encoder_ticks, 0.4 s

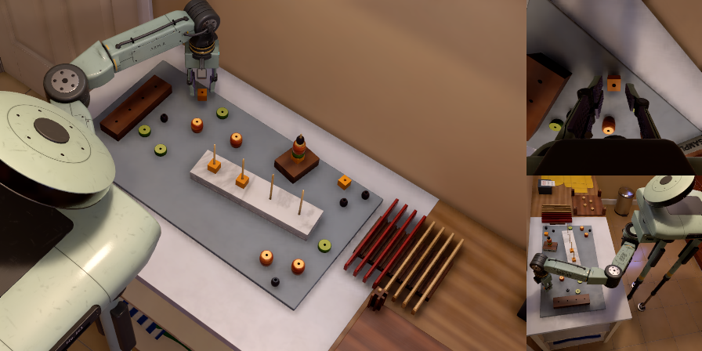R joints -62 102 89 82 -101 -93 -60, 773 196 61, 0 0 -100, 63 -78 0, 37. Torso joints 591. Base. Camera -278 -679 1649, 48 30 -82, 60 -80 6
1348,3204,3058,2984,897,994,1366,37,591,0,0,2048

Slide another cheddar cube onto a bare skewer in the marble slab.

1347,3184,3069,2994,916,1009,1360,37,591,0,0,2048
